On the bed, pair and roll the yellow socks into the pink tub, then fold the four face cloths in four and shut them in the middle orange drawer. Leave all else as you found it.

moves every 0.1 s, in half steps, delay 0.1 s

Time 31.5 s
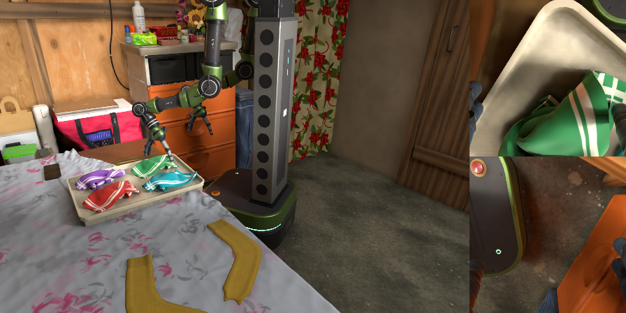C525 R446661697500600500411500545126t500425646i512574647m488574647e511576711 L404661608500600500589500455126t500575645i512426647m488426647e470577614

hold
B500500502
hold
hold
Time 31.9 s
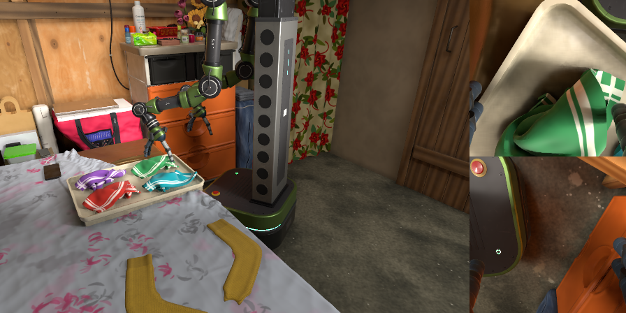C525 R445661697500600500410500544126t500425646i512574647m488574647e510576711 L405661607500600500590500456126t500575645i512426647m488426647e470577613

B500500501
B500500504
B500500509
B500500513
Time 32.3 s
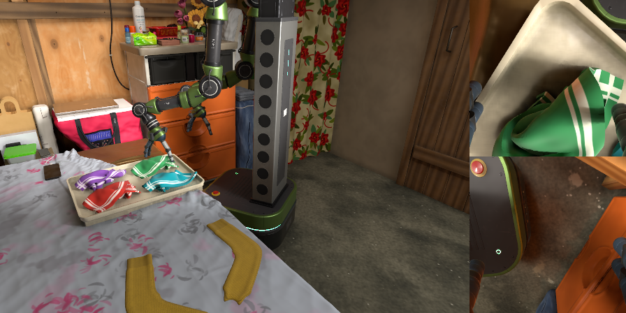C525 R445661696500600500410500543126t500425646i512574647m488574647e510576711 L405661606500600500590500457126t500575645i512426647m488426647e471577613

B500500514
B500500512
B500500509
hold
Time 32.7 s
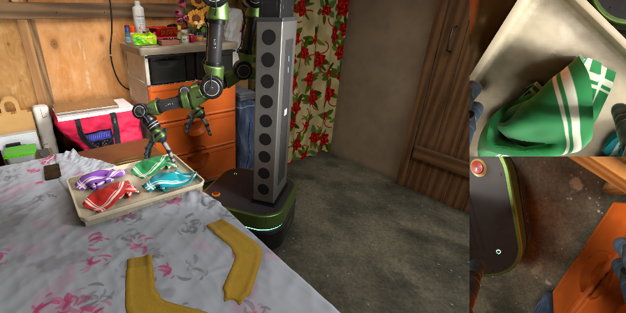C525 R443661693500600500408500540126t500425646i512574647m488574647e508576711 L407661602500600500592500460126t500575645i512426647m488426647e472577611

hold
B500500501
B500500503
B500500504
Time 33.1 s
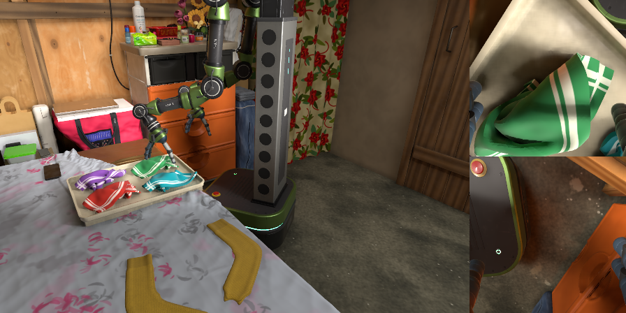C525 R443661693500600500408500539126t500425646i512574647m488574647e507576711 L407661601500600500592500461126t500575645i512426647m488426647e473577611

B500500504
B500500505
B500500506
B500500506
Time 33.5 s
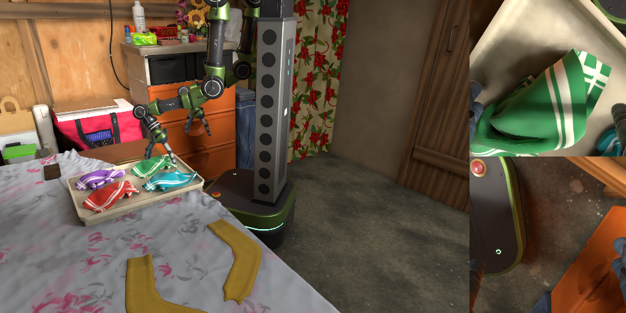C525 R443661692500600500407500538126t500425646i512574647m488574647e506576710 L408661600500600500593500462126t500575645i512426647m488426647e473577610

B500500507
B500500508
B500500508
B500500508
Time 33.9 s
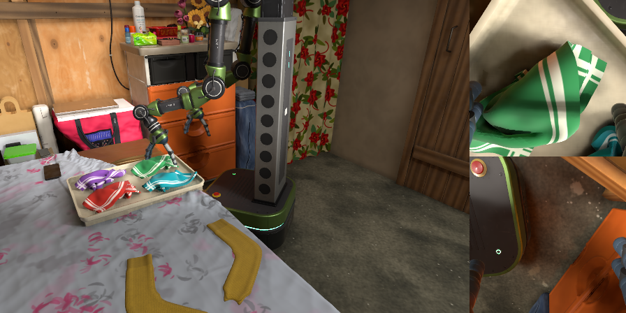C525 R442661690500600500407500536126t500425646i512574647m488574647e505576710 L409661597500600500593500464126t500575645i512426647m488426647e474577609

B500500509
B500500509
B500500509
B500500509
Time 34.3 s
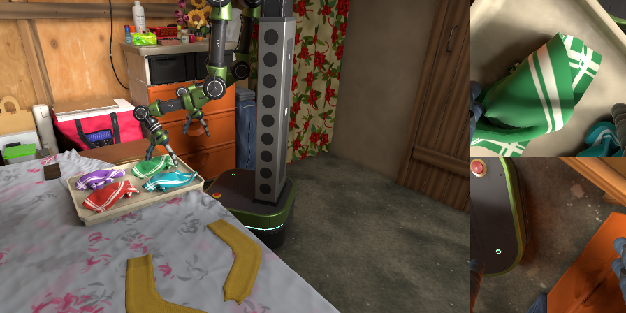C525 R441661688500600500406500533126t500425646i512574647m488574647e504576710 L411661595500600500594500467126t500575645i512426647m488426647e475577608

B500500509
B500500508
B500500508
B500500507
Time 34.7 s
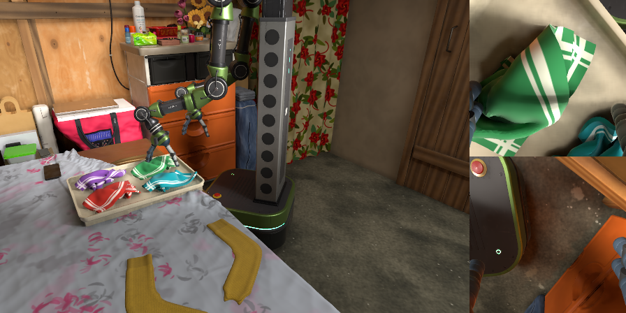C525 R440661686500600500405500531126t500425646i512574647m488574647e502576709 L412661592500600500595500469126t500575645i512426647m488426647e476577607

B500500507
B500500506
B500500506
B500500505
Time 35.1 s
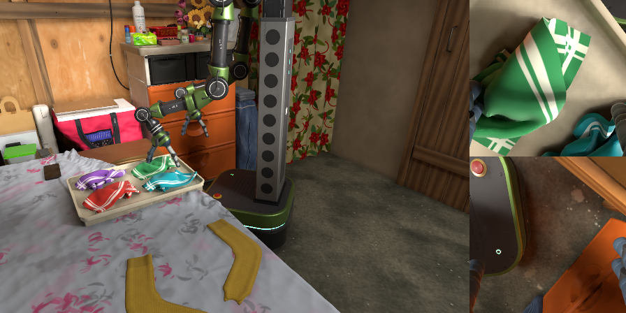C525 R439661685500600500404500529126t500425646i512574647m488574647e501576709 L414661590500600500596500471126t500575645i512426647m488426646e477577606

B500500504
hold
B500500501
hold
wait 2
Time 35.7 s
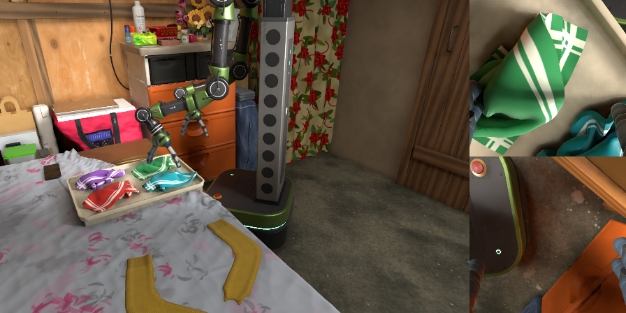C525 R439661684500600500404500529126t500425646i512574647m488574647e501576709 L414661589500600500596500471126t500575645i512426647m488426646e478577606

hold
B500500501
B500500502
B500500503
B500500503
B500500504
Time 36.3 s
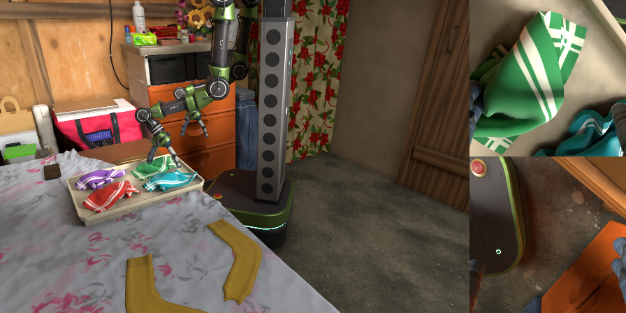C525 R439661684500600500404500528126t500425646i512574647m488574647e500576709 L415661588500600500596500472126t500575645i512426647m488426646e478577605

B500500505
B500500505
B500500506
B500500507
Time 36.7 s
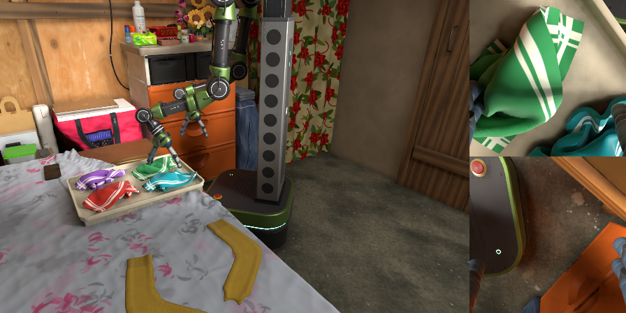C525 R438661682500600500404500526126t500425646i512574647m488574647e500576708 L416661587500600500596500474126t500575645i512426647m488426646e479577605

B500500507
B500500507
B500500508
B500500508
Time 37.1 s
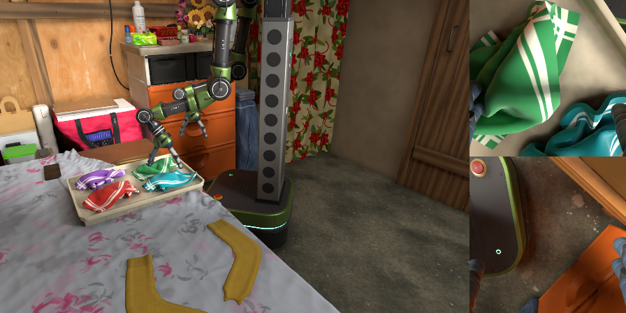C525 R438661681500600500403500524126t500425646i512574647m488574647e498576708 L417661585500600500597500476126t500575645i512426647m488426646e480577604

B500500508
B500500509
B500500510
B500500509
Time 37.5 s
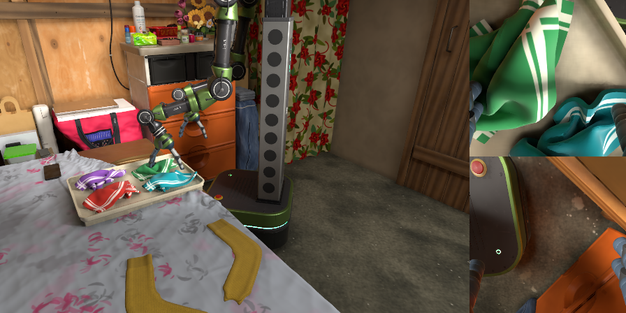C525 R437661678500600500402500522126t500425646i512574647m488574647e497576707 L419661582500600500598500478126t500575645i512426647m488426646e481577603

B500500509
B500500509
B500500509
B500500509
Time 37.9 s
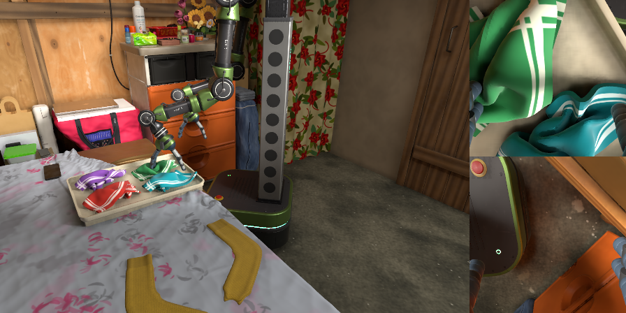C525 R437661676500600500402500519126t500425646i512574647m488574647e496576707 L421661579500600500598500481126t500575645i512426647m488426646e483577602

B500500509
B500500508
B500500508
B500500508
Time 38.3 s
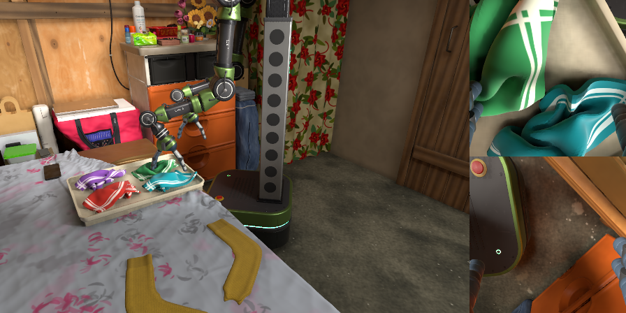C525 R436661674500600500401500517126t500425646i512574647m488574647e494576706 L423661577500600500599500483126t500575645i512426647m488426646e484577601

B500500507
B500500506
B500500506
B500500506
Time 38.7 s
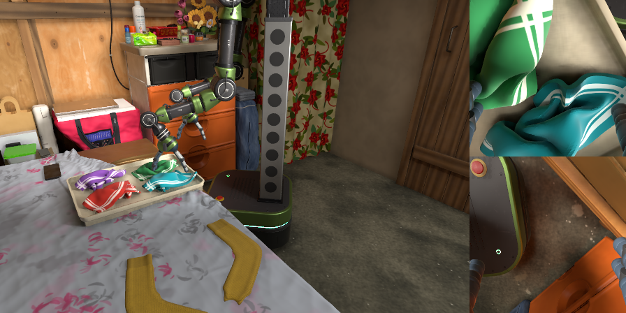C525 R436661673500600500401500515126t500425646i512574647m488574647e493576706 L424661575500600500599500485126t500575645i512426647m488426646e485577600

B500500505
B500500504
B500500503
B500500502
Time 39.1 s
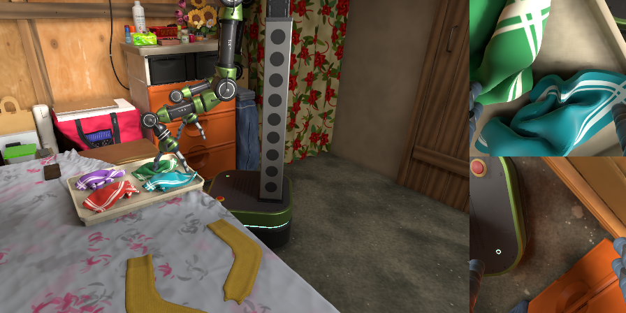C525 R435661672500600500401500513126t500425646i512574647m488574647e493576706 L425661574500600500599500487126t500575645i512426647m488426646e486577600

B500500502
hold
B500500501
B500500504
